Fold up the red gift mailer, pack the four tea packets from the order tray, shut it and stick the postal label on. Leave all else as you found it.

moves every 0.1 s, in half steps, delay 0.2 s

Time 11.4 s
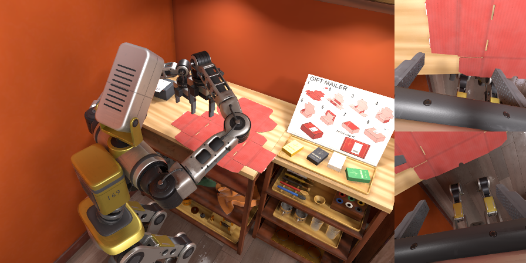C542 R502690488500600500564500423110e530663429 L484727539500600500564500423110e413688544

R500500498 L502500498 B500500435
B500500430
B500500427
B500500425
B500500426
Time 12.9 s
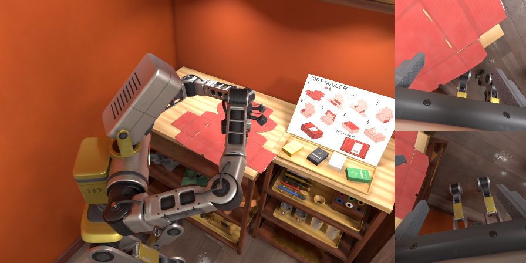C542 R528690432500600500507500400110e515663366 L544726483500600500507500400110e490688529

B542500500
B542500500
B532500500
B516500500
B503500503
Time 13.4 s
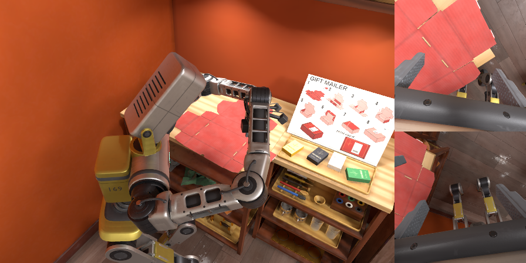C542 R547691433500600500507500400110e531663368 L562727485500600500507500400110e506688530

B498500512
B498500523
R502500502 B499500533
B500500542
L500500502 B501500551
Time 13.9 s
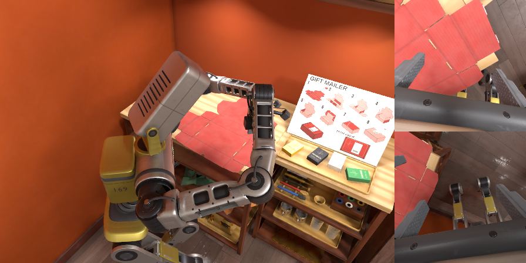C542 R548690438500600500512500401110e537663371 L560727491500600500512500401110e506688532

L500500502 B501500558
B500500564
R500500502 B500500570
B500500574
L500500502 B500500577
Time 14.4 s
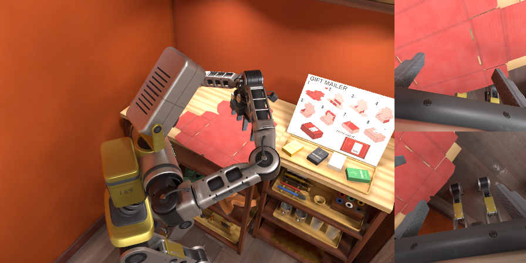C542 R542690459500600500533500406110e545663390 L542727513500600500533500406110e482688542

B500500578
B500500578
B500500576
B500500574
B500500570
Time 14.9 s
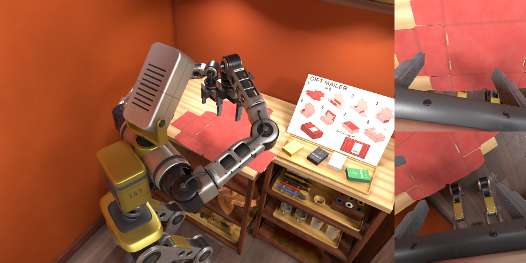C542 R526690486500600500559500419110e550663420 L511726537500600500559500420110e445688546

B500500564
B500500557
R500500498 B500500550
L502500498 B500500542
B500500533
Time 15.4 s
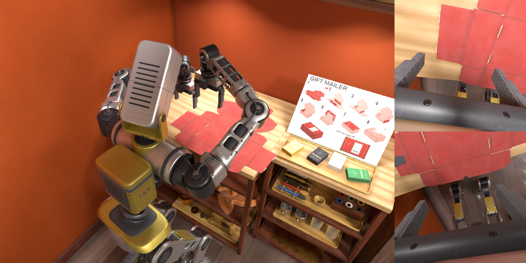C542 R508690503500600500577500437110e547663446 L480726549500600500577500437110e413688541

B500500522
B500500512
R502500498 L502500500
hold
hold
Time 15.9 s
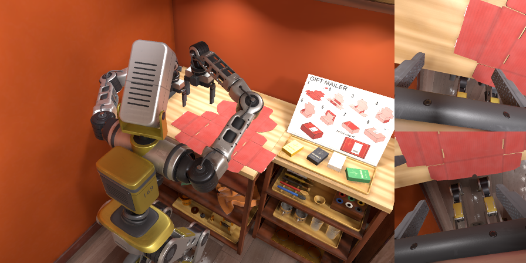C542 R500690508500600500583500444110e544663457 L469726551500600500583500444110e400688537

L500500500
hold
hold
R529524480500502500490e535496469 L503530476498506498490
R557548461e567490435 L504562452495512495500
R571558454502502502500e572490421 L505576448495512495500
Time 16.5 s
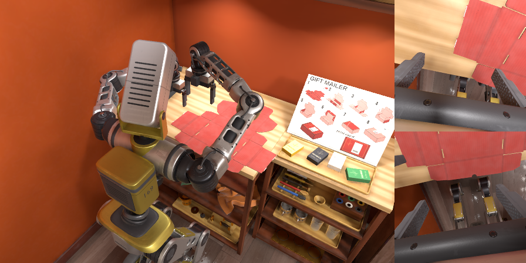C542 R501691507500600500583500444105e544663457 L469727551501600500583499444110e400688537

R567556453502504502500e565508428 L505574460497510495500
R567556453e559528435 L501568476
R569558454500502502500 L500558490
R567558453500504502500 L500538498
R567556455 L500522500
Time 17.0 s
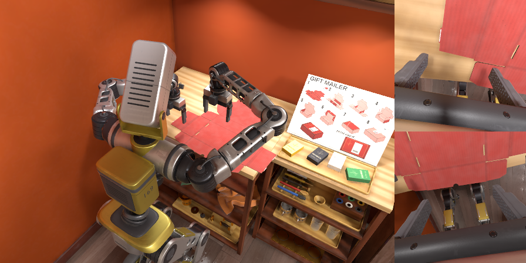C542 R520707494499600501581502442100e561664439 L470747540504600497578495437100e396696536

R567556455502504500500
R567556453
R567556453500502502500
R569556456500504502500
R569558456
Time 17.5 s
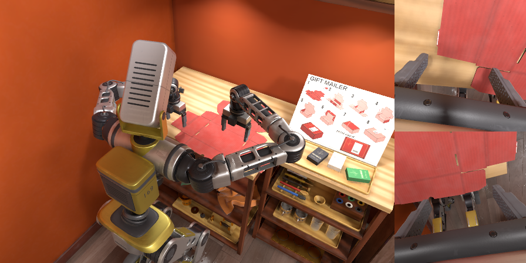C542 R539723481497600502579503439100e573675419 L470751540504600497578495437100e396699535

R567558455502502500500 L500500500
R560560460502502500500
R550564466500504500500
R531564480
R512558492500500500500
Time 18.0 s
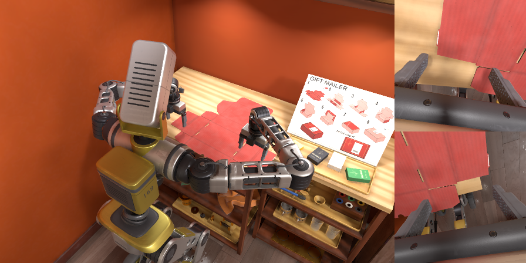C542 R556739470496600503578505437100e576685399 L470751540504600497578495437100e396699535

R502542498
R500524500
R500510500
hold
hold
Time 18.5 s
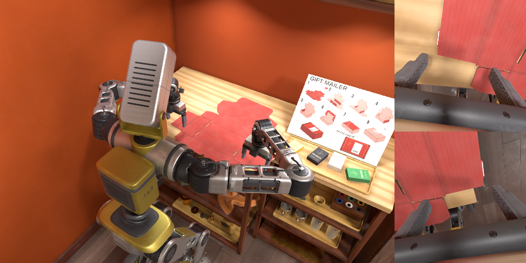C542 R559751468496600503577505437100e576689396 L470751540504600497578495437100e396699535

hold
R498514500 L500514500
R498528498 L500528498
R500530498 L500532498
R500524500 L500526500
R498520502 L502520498
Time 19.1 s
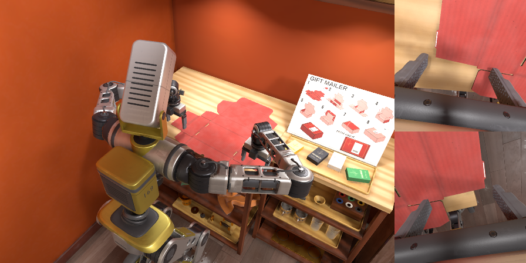C542 R559755467496600503577505437100e576690396 L470755540504600497578495437100e396700535

R495516505 L505514495
R490508508 L510506492
R488502510 L512502490
R492500507
hold
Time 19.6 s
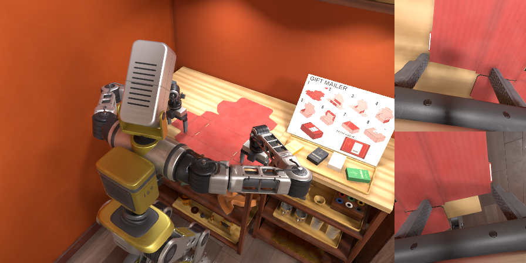C542 R557759469496600503577505437100e576692397 L471759539504600497578495437100e397702535

R495498503
hold
R497500503
R502502498 L498504502
R507504495 L493506505
R500504498 L498508502
R492502507 L505508497
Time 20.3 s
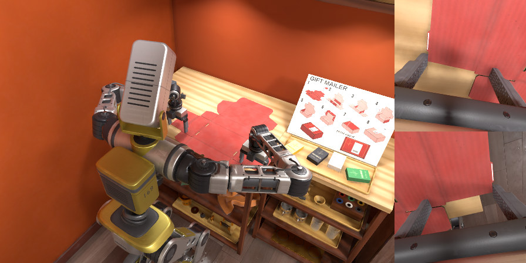C542 R557759469497600503577504437100e576692398 L472759539503600498578496437100e398702535

R492502509 L505508495
hold
L505506495497502497500
hold
hold
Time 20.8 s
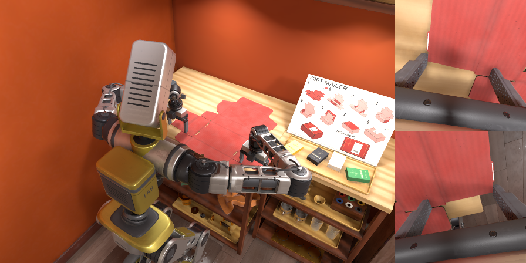C542 R557760469496600503577505437101e576693398 L472759539502600498578497437101e398702535

R495498503 L504502493
R494496501 L499500487497500497500
R489496494500498500500 L491498477497498497500
R485496486502496500500 L483498466497496497500
R478498481502494502500 L476498460
R474500478502494502500e500490482 L471500455498496498500
R470500477502494500500e499490485 L467500454498494498500
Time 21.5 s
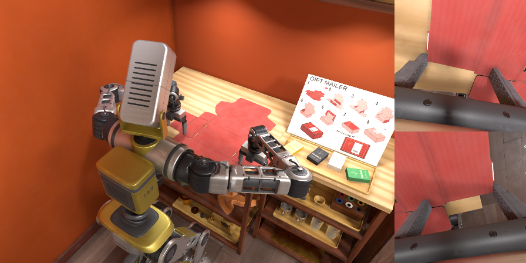C542 R556759467497600503578504438101e576692396 L469759535503600498579496439101e396702534

R468498479502494500500e499496485 L465500456
R469500483500494502500e501502488 L466500460498496498500
R470500487 L468500469
R468500497502496502500 L471500482496498499500
R468498507 L473500494
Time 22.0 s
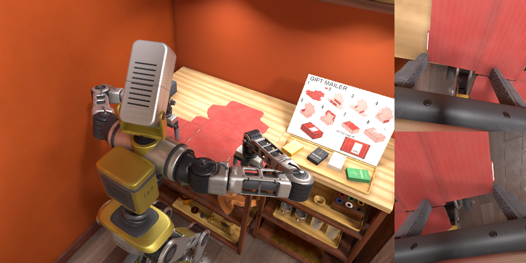C542 R549759460497600503581504442101e575691392 L459759525504600498582496442101e386702532

R470498514 L478498506
R476498517 L484498509
R485500511 L492500507
R493498505 L498500502498500498500
R502494498504500509500 L495494503495500493500
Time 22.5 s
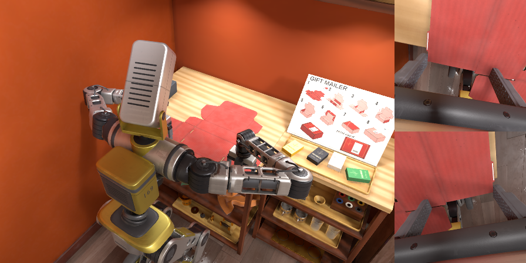C542 R543759462497600502582504443101e576692396 L452759524503600497582496443101e378700529

R510488494509500514500 L490490506491500486500
R510492494 L490492506
hold
hold
hold
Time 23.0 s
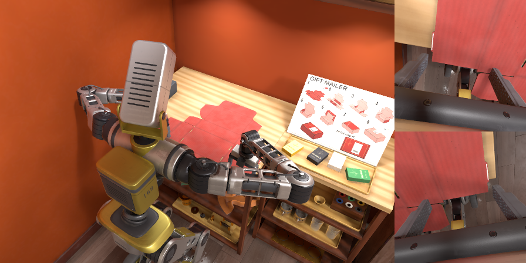C542 R543757461490599507581512443100e575692391 L450757526510599493582488444100e373699527

R504494499508500512500 L499494504492500488500
R508490502515498524500 L498490508484500478500
R508496500521500527500 L496496507481500473500
R504506499520500529500 L497506503480500471500
R500510500519500527500 L500508500482500471500
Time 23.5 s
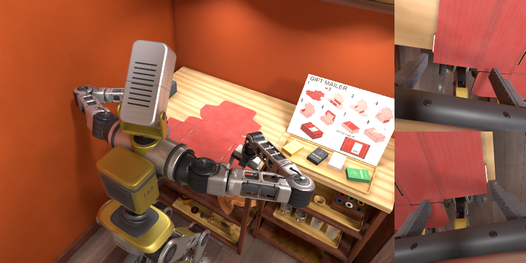C542 R544756461481597512580522445100e574691386 L450756527518598487580478445100e369698524

R497508503516500522500 L504508499485500476500
R490504508510500512500 L510506494
R483500511 L515500489497500495500
R486486509 L514486491
R490470506 L510470494
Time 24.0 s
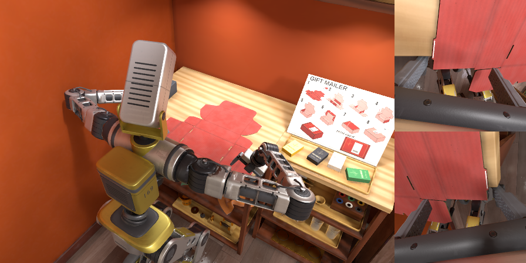C542 R544758462462588527573547450100e572692377 L450758527538589473573454450100e362697519

R493460505 L507460495
R491454504 L508454491500500500500
R488450508500500502500 L512450490
R483448511 L517448489
R478446516 L524446485
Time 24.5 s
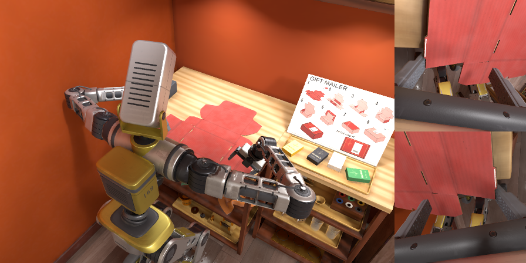C542 R542750463462589527573546450100e572691378 L453750525538589474573453450100e362696520

R471446518e509484524 L529446482e519490516
R464450523 L534450475e528492520
R457454528 L542454468e537492526
R450462534 L550462466e545496530
R450472534 L550470468e549500529
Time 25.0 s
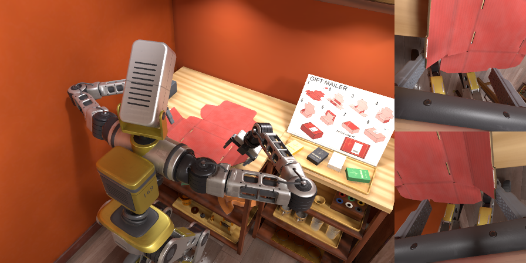C542 R535735468462589527573547450100e574687383 L459735521538588474573453450100e367694524

R464484525 L534486475e533500517
R483504513 L517506489e509506504
R519516488500500500500 L483516513500500500500e480504489
R544526468497500495500 L455524529503500505500
R556540461495500493500 L444540539507500508500
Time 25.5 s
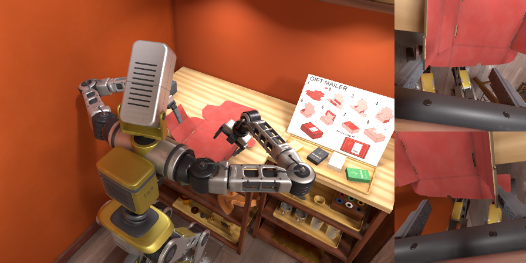C542 R526729474462589526573546449100e576686394 L468730514538589474573454450100e377693529

R560548460494500490500 L442550541508500510500
R557544461492500488500 L443542539508500512500
R550528466492500488500 L450526534508500512500
R529496480492500488500 L471496520508500512500
R506468499492500488500 L499468506508500512500
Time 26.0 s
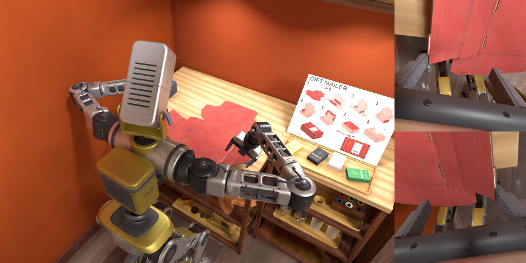C542 R540740464469593521576538447100e574688382 L454740524531593479576463447100e366694523

R492462537492500490500e513480562 L538462506506500510500
R489472569493500492500 L566474514506500510500
R496496583494500490500 L576496527506500510500
R509514582492500488500 L574514536508500510500
R517522583492500488500 L572522544508500510500
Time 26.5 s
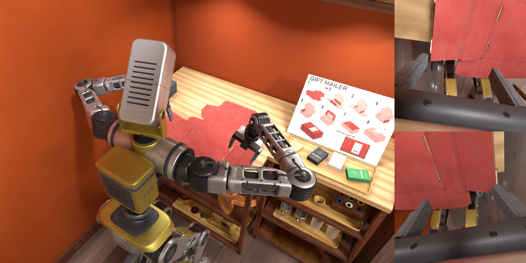C542 R543734467477596515579528445100e576685392 L456734527522596484579473445100e375692529

R519526584492500488500 L571526548508500512500
R521528582492500488500e481498588 L569530550508500512500
R522530580494500489500e478498583 L569532550508500510500
R524534581496500491500e473506576 L565534551509500508500
R525540575497500493500e472512572 L559536550507500506500
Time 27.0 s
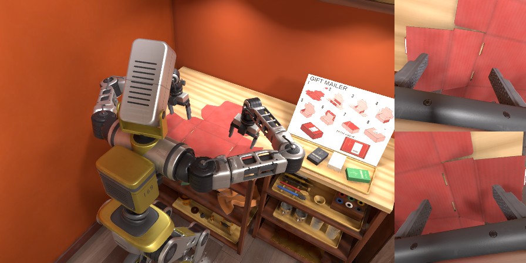C542 R547740492489599507582513444100e574686420 L478740540510599491582486444100e401694536

R520542551497500495500 L541542537505500503500
R513540527499500496500 L522542521503500503500
R506532511501500496500 L509532508
R502520502 L502520502502500500500
R500510500 L498510502
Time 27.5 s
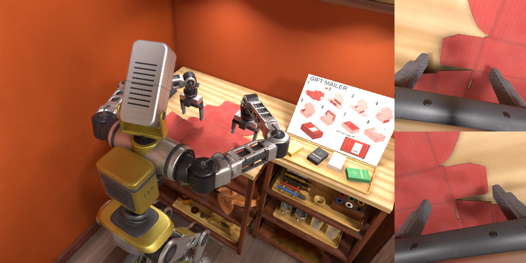C542 R552751509494600503582506443100e567689436 L491751550504600496582494443100e419698536

L500504500
hold
hold
R505504497498500498500 L505504495502500500500
R510512494 L510510490
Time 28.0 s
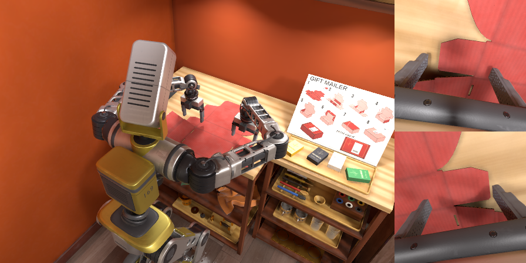C542 R552753509495600503582506443100e567690437 L492753551504600497582495443100e419699536

R507520495 L510520492502498502500
R502524498 L504524499
R500522500 L500522500500500500500
R498518502 L500518498
R495510503 L503510497
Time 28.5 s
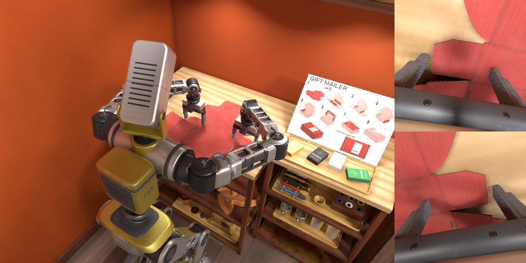C542 R553758508497600502582504443100e567692436 L493758549503600498583497444100e421700535

R493504505 L507504495
R490504506 L510504494
R488502508500498500500 L510504494
R490500506498500498500 L507502495502500502500
R497496503497500495500 L505498497503500505500
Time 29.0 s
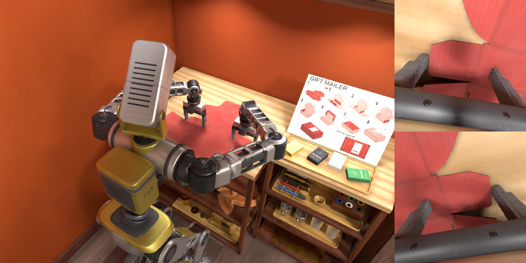C542 R552759509498600502582503443100e566693437 L494759549502600499583497444100e422701535

R497494503495500493500 L505496497505500507500
R495492503494500490500 L505494497506502510500
R495492503492500488500 L505494497508502512500
R495490505490500488500 L505492497511500515500
R493488505491500486500 L505490495511500517500
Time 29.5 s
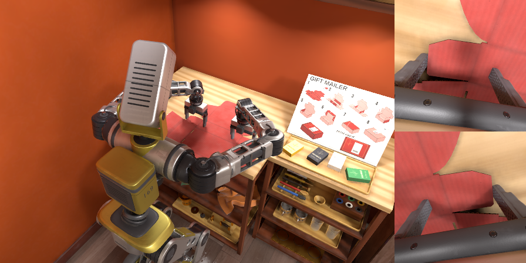C542 R552758509505600497582494443101e564691441 L495758549495600503583506444100e426700534

R493488505491500486500 L505490495509500516500
R491486504490498488500 L508488493508502512500
R493486505493498492500 L505488495507502508500
R505494497505500507500 L495494503495500493500
R521502486516500522460 L481500514484500478460
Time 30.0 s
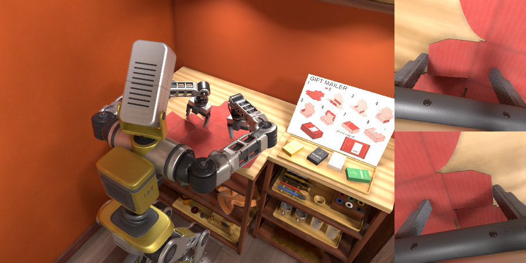C542 R551755510518597487581478445101e559688448 L495755548482598512581522445100e433697533

R541502472520500529460 L461500528480500471460
R548498467520500529462 L452498533482500471460
R531498478513500517500 L467498521490500481477
R512500492505500505500
hold
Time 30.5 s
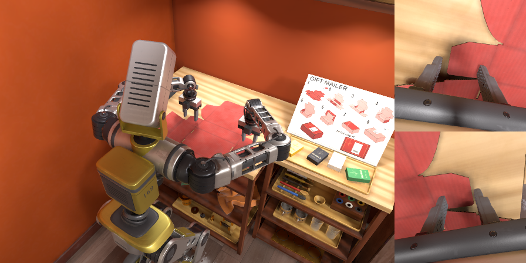C542 R558755505500600500583500444044e568690434 L488755553500600500583500444058e418698536

R500500500
hold
hold
hold
R500506500507500514500 L500506500490500488500
R498512502515500526500 L500514498481500475500
